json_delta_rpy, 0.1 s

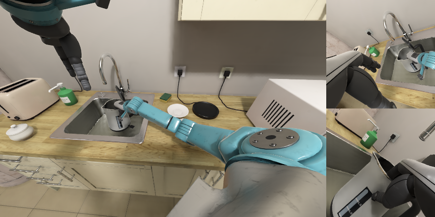R 704 -188 37, 37 10 -92, 92 11 38, 0, tips 16 39 124, 20 53 123, 3 50 124. L 468 -72 386, 0 0 -100, -100 0 0, 96, tips 15 12 123, 21 -106 124, 4 -106 125. Camera 127 -57 500, 59 -51 -63, -66 -76 0

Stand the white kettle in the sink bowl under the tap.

{"right": {"position": {"x": 8.1, "y": 0.7, "z": -10.6}, "rotation": {"roll": 0.3, "pitch": -0.2, "yaw": 0.6}}}
